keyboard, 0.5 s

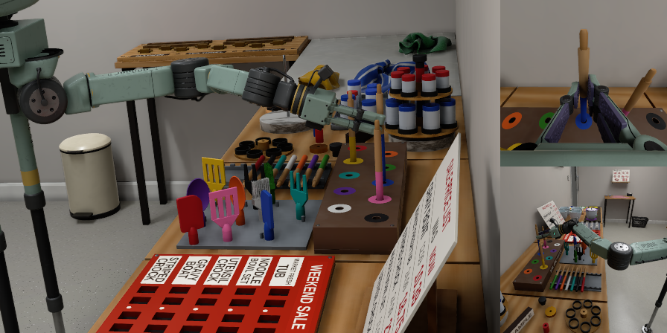R 217 468 1655, 93 33 -19, -21 0 -98, 13. Base. Camera 655, -3 31 95, 100 8 0

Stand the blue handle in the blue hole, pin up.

> f35 x13
